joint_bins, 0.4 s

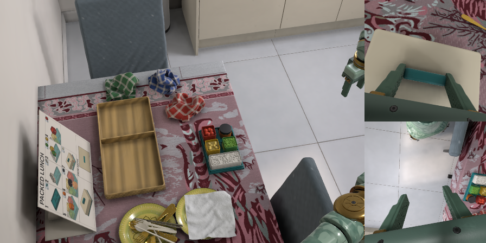R joints 130 36 -95 110 -98 117 -141, 388 -133 455, 0 0 -100, 7 100 0, 61. L joints 75 95 -115 62 94 -28 54, 256 839 125, 23 50 -84, 91 -42 -1, 69. Torso joints 347. Base. Camera -131 939 1629, 50 -35 -79, -59 -81 -1

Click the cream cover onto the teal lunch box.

128 128 128 128 128 128 128 142 130 167 164 192 82 86 175 137 128 128 128 128
